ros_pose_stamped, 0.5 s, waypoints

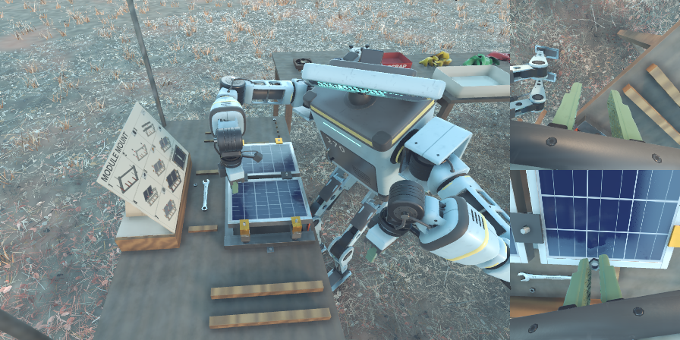R 540 -110 958, -1 0 -100, 26 97 0, 12. L 365 331 988, 1 0 -100, 100 1 1, 34. Base. Camera 840 460 1643, -41 -60 -69, -82 57 0
right_pose: {position: {x: 0.5401, y: -0.1104, z: 0.9577}, orientation: {x: -0.130, y: -0.992, z: 0.002, w: 0.003}}
right_gripper: {position: 0.0120}
left_pose: {position: {x: 0.3648, y: 0.3311, z: 0.9885}, orientation: {x: 0.705, y: 0.709, z: 0.003, w: 0.005}}
left_gripper: {position: 0.0339}
base: {forward: 0.0000, left: 0.0000, turn_left: 0.000}

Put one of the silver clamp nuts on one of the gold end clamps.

right_pose: {position: {x: 0.5748, y: 0.0012, z: 0.9662}, orientation: {x: -0.014, y: -1.000, z: 0.000, w: -0.003}}
right_gripper: {position: 0.0002}
left_pose: {position: {x: 0.3647, y: 0.3311, z: 0.9885}, orientation: {x: 0.704, y: 0.710, z: 0.003, w: 0.005}}
